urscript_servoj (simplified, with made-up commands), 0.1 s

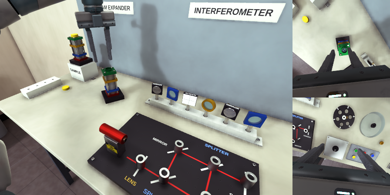R joints 6 134 21 117 141 -90 34, 365 -374 239, 0 0 -100, 0 -100 0, 128. L joints 132 51 -113 81 -66 105 -103, 598 429 195, 0 0 -100, 75 -66 0, 49. Torso joints 512. Base. Head 23 35. Camera 135 34 395, 76 32 -57, 39 -92 0
right: servoj([0.1012, 2.3302, 0.3704, 2.0437, 2.4526, -1.5743, 0.5847])
right: rq_move(0)
left: servoj([2.3082, 0.8918, -1.9679, 1.4153, -1.1600, 1.8253, -1.8033])
left: rq_move(158)
set_torso([0.512])
set_base([0.000, 0.000, 0.0000])
set_head([0.4019, 0.6051])

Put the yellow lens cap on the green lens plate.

right: servoj([0.1001, 2.3300, 0.3701, 2.0457, 2.4517, -1.5718, 0.5859])
left: servoj([2.3345, 0.9452, -1.9849, 1.3163, -1.2084, 1.8881, -1.9435])
set_torso([0.513])
set_base([0.000, 0.000, -0.0003])
